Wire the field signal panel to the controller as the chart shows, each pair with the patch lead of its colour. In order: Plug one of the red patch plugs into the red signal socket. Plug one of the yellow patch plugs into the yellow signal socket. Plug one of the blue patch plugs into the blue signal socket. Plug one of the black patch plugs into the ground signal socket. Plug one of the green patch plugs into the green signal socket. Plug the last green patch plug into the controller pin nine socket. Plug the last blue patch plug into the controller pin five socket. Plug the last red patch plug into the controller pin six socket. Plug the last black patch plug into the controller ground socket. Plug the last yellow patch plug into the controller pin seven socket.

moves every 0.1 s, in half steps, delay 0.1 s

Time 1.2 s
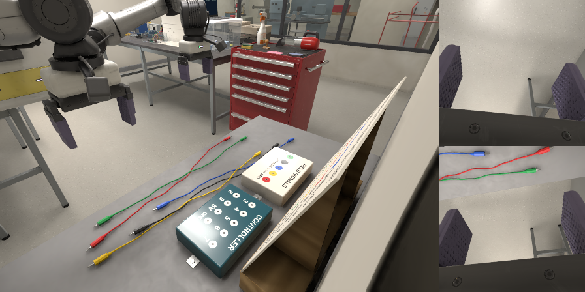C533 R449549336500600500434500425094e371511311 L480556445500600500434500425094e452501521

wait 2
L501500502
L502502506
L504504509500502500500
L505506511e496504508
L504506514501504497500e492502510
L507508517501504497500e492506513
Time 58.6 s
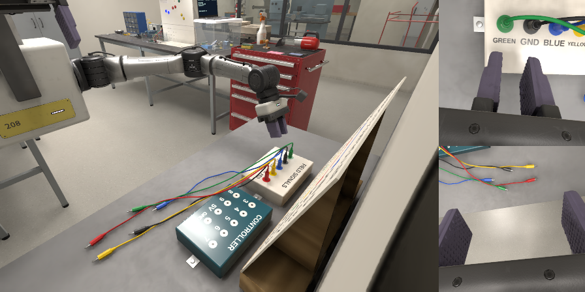C533 R434515338532591472434500425094e353505314 L546590405530590468427500431027e476552479

L378472459528456534500e502460463
L373486448528452542500e503464440
L374490445526450545500
L375494446522450548500
L375496446519448550500
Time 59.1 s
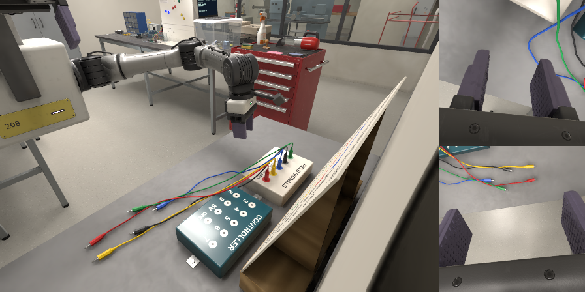C533 R434515338532591472434500425094e353505314 L515584394506600497460499408044e476543471

L377500445515448550500e500502447
L378500444508450552500e501508458
L381500445504450553500e501514476
L382500446500448553500
L382500446493448555500
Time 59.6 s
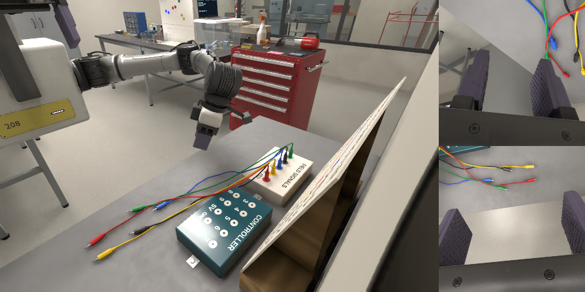C533 R434515338532591472434500425094e353505314 L484584381463593498505500400044e476544459

L387504446490448553500
L390514444484448552500
L399524443479450548500e503552529
L416542443477454542500e501554526
L434554445480462535500
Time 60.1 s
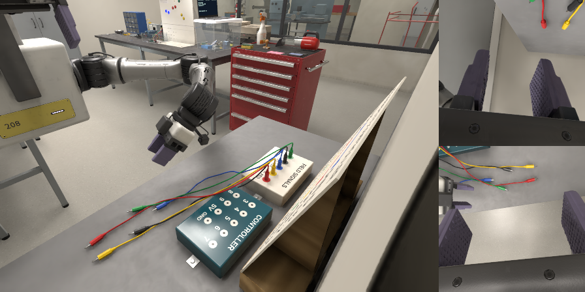C533 R434515338532591472434500425094e353505314 L456587367435567464548500412044e477555464

L457564450483472526500
L473564456488480518500
L484558465492486510500
L489546473494492506500
L494528484497496502500
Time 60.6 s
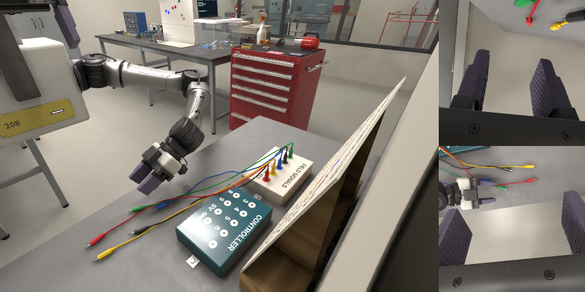C533 R434515338532591472434500425094e353505314 L447602356434551445564501423044e476569463

hold
hold
hold
L497504495502506499472
L494508492502516496500
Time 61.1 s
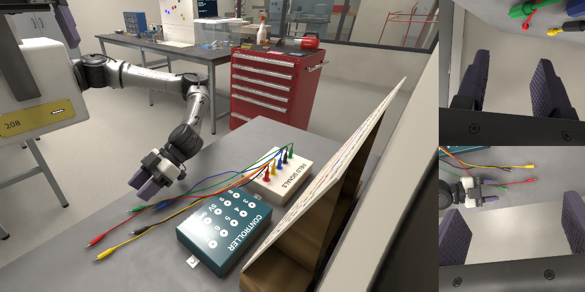C533 R434515338532591472434500425094e353505314 L447605354434550444565500424044e476571461

L493512490504524495500
L496516493504528495500
L495518496504530495500
L497520499504528492500e495498460
L498526501503522493500e496498469
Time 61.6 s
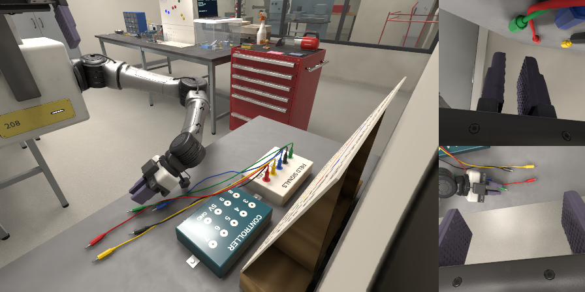C533 R434515338532591472434500425094e353505314 L445608353426555462546500411016e475573452

L498530501502514496500
L498528501
L500522500
hold
L500506500
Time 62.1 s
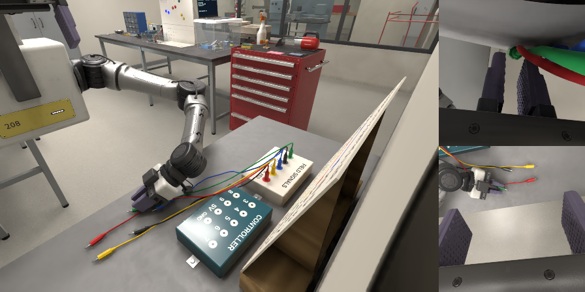C533 R434515338532591472434500425094e353505314 L445615353424557469538501408016e474574447

hold
L500500500500500500484
hold
hold
hold
hold
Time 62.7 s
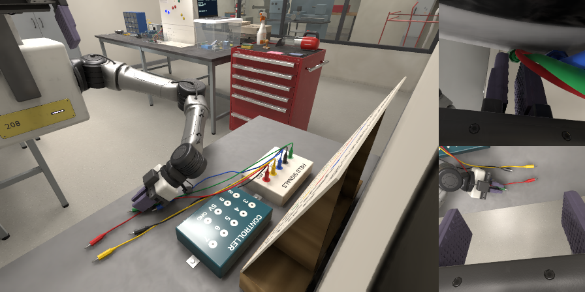C533 R434515338532591472434500425094e353505314 L445615353424557469538501408011e474575447

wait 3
L500484500
L500466500501502497500
L503446498502506489500
L511434498508510480500
L528428496513516465500
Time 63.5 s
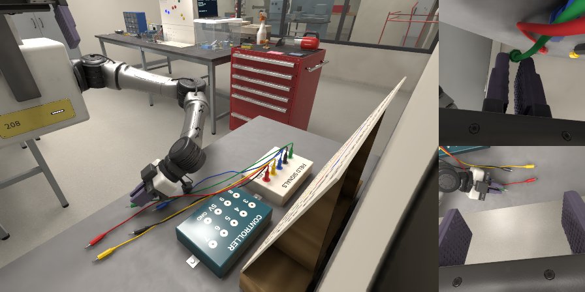C533 R434515338532591472434500425094e353505314 L445609353425560471537500407010e474571447

Re500498500 L550430493515520451500e494404456
L568442493514524442500e488402450
L574456496515526440500
L575470498512526439500
L577476497508528437500
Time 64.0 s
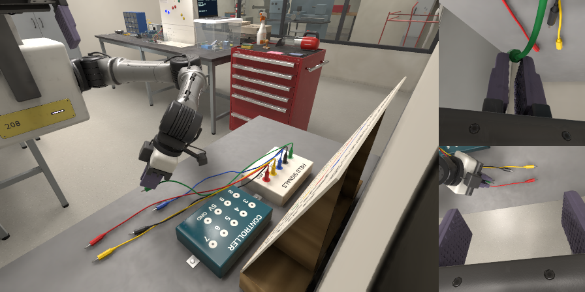C533 R434515338532591472434500425094e353505314 L458593351454588491519500402010e473549437

L577482499505528436500
L575486500503526436500
L576488502500526435500
L576492502497528435500e495464511
L577500504494528437500e499470520
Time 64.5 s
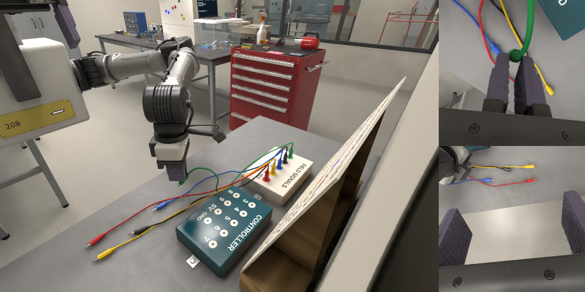C533 R434515338532591472434500425094e353505314 L478588351507600500495500400010e469537433

L575510505490526439500
L570524504489522452500
L560534500490518463500
L547544498494510477500
L533544495497506488500
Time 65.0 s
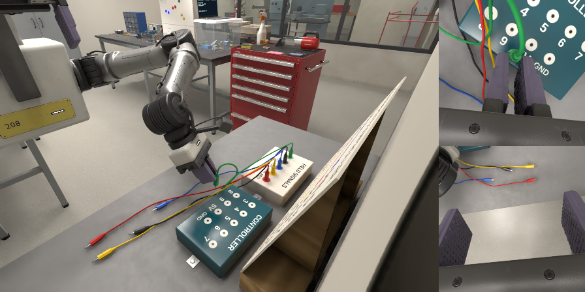C533 R434515338532591472434500425094e353505314 L497592352551585487474500403010e470534438

L523538494
L515528497
L508516497
L502506499
hold
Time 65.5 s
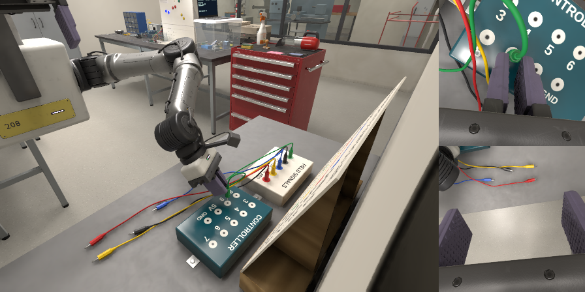C533 R434515338532591472434500425094e353505314 L502600351555582484472500404010e471540437

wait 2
L499502498
L499504496
L499508496
L499508498
L500510500
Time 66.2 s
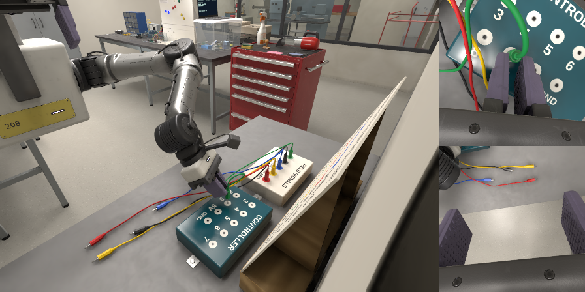C533 R434515338532591472434500425094e353505314 L502601350555582484472500404010e471540436

L501510502e498496494
L500512500e498498494
L498512501501500502500
L498510501503500512500
L496508501507500522500
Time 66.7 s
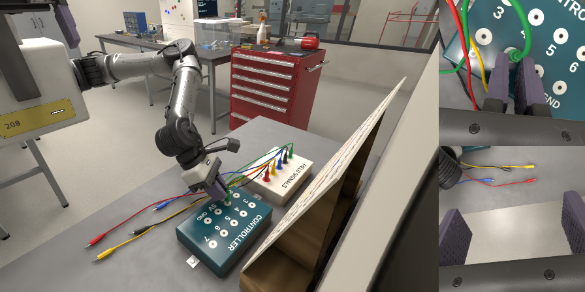C533 R434515338532591472434500425094e353505314 L502603350555582484472500404010e471541435

L496508501504500514500
L496512501500500500500
L497516502498500494500
L497518502499500496500
L497520502
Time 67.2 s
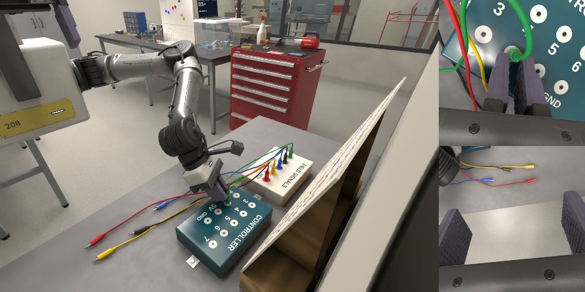C533 R434515338532591472434500425094e353505314 L502604350551585486472500404010e471542435

L495518503
L495516503
hold
hold
L498508501
L498502501502500503514
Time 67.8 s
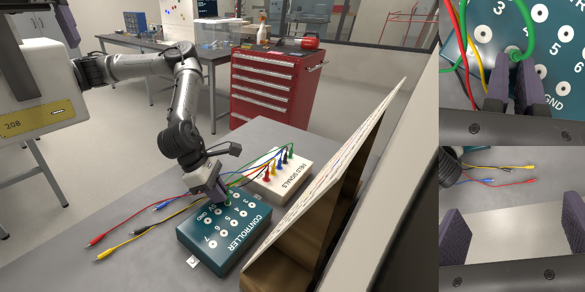C533 R434515338532591472434500425094e353505314 L502605350552584485472500404010e471542435

L500500500501500502510
hold
hold
hold
L500500500
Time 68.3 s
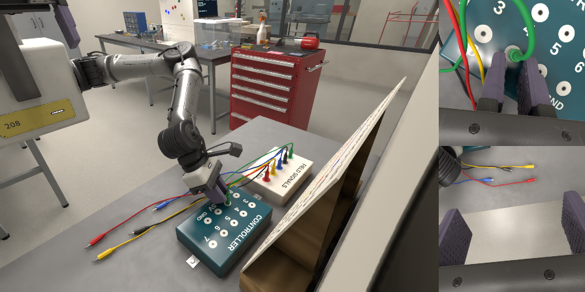C533 R434515338532591472434500425094e353505314 L502605350551585486472500404020e471542435

hold
hold
L492486503
L482470505
L473454506499498503500e497466509
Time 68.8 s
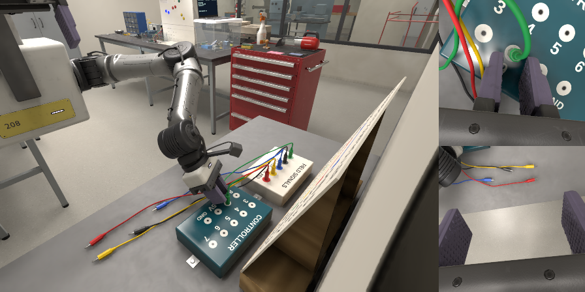C533 R434515338532591472434500425094e353505314 L501604351551585486472501404020e471542435

L465448509503492508524
L456440510504476521500
L448440513506462534500
L444450513505454543500
L444466513501452545500
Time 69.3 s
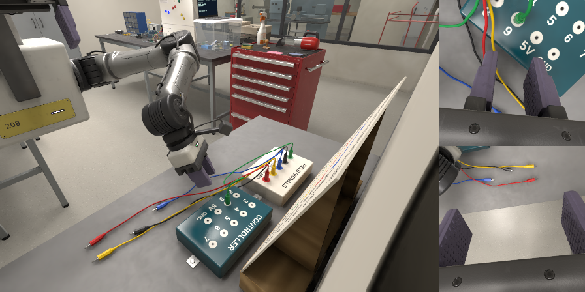C533 R434515338532591472434500425094e353505314 L492590353540591495487500401035e470534436

L442478515497450545500e501500502
L442486515493450548500e506506513
L444494513490450546500e511512524
L443500512486450543500e516520538
L445502511480450542500e519526550
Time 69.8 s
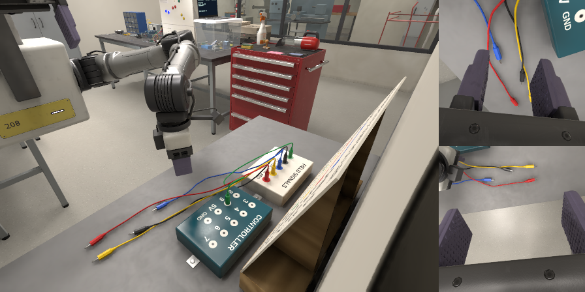C533 R434515338532591472434500425094e353505314 L477585357502600500531500405044e470534438

L445504511477450542500e519526557
L449512510473450539500
L454522507471450536500
L466536503467450534500
L477546498465452531500
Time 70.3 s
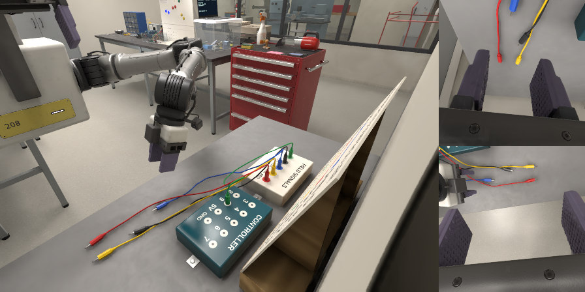C533 R434515338532591472434500425094e353505314 L463587359473592473569500428044e475542453

L491556494465454526500
L502560492467460519500
L508558490475472512500
L506548491484484506500e501528512
L503528493492492503500e499512503
